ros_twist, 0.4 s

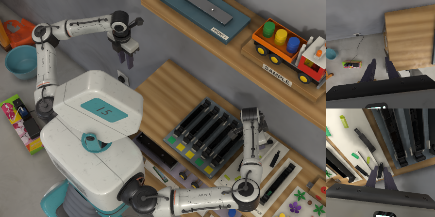R 580 -321 29, 25 -15 -96, 53 85 0, 22. L 438 281 132, 0 0 -100, 3 -100 0, 35. Base. Camera -254 -656 1734, 35 37 -86, 70 -71 -2

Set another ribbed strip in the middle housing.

right_twist: {linear: {x: 0.000, y: 0.000, z: 0.000}, angular: {x: 0.00, y: 0.00, z: 0.00}}
right_gripper: {position: 0.010}
left_twist: {linear: {x: 0.000, y: 0.000, z: 0.000}, angular: {x: 0.00, y: 0.00, z: 0.00}}
left_gripper: {position: 0.035}
cmd_vel: {linear: {x: 0.000, y: 0.000}, angular: {z: 0.000}}
